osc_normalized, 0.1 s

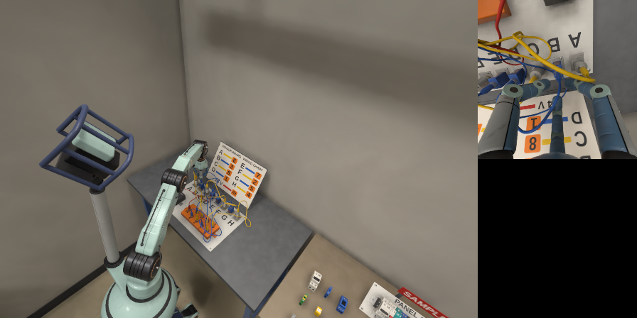R 553 316 131, -1 0 -100, 66 75 0, 27, tips 0 -21 146, 19 11 147, -19 11 147. Base. Camera -123 -543 1191, 60 48 -64, 67 -74 7

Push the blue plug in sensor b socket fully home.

[0.000, 0.000, -0.002, 0.000, 0.000, 0.000, 0.61, 0.000, 0.000, 0.000, 0.000, 0.000, 0.000, 0.000, 0.000, 0.000, 0.000, 0.000, 0.000]
